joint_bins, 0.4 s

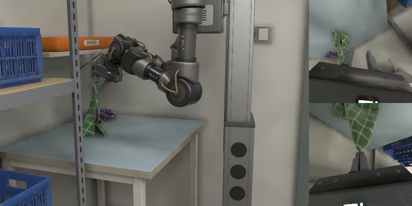R joints 16 -3 -10 110 -69 -83 35, 538 -73 1045, 59 23 -77, -63 72 -27, 2. L joints -4 4 -21 127 -7 -81 -30, 460 116 1034, 63 -22 -74, 71 56 43, 36. Torso joints 944. Base. Camera -79 1489 1236, 21 -96 -18, -98 -21 -1

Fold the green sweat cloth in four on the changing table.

126 127 120 131 126 118 130 4 127 128 129 127 128 129 127 84 129 128 128 128
